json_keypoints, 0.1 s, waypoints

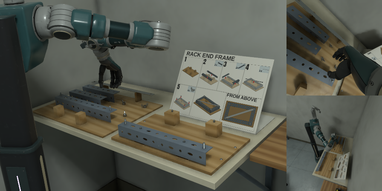R 374 -206 136, -26 14 -95, 82 -49 -30, 53, tips 15 13 125, 21 80 126, 5 81 125, -12 81 122, -27 83 109. Base. Camera -1122 -646 633, 92 17 -34, 15 -99 -7
{"arm": {"points": [405.2, -223.1, 250.1, 344.1, -188.1, 146.4, 403.5, -223.5, 124.7], "thumb": [14.9, 13.0, 124.6], "index": [20.9, 80.4, 125.8], "middle": [4.5, 80.6, 125.0], "ring": [-12.3, 80.9, 121.8], "little": [-27.3, 83.5, 108.9]}, "base": [0.0, 0.0, 0.000]}

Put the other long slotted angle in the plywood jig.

{"arm": {"points": [416.0, -107.7, 238.7, 358.1, -75.3, 132.2, 419.2, -111.1, 113.3], "thumb": [15.0, 12.5, 124.9], "middle": [4.6, 80.8, 125.0], "ring": [-12.3, 80.3, 121.3], "little": [-27.1, 82.7, 108.7]}, "base": [0.3, 0.2, 0.001]}
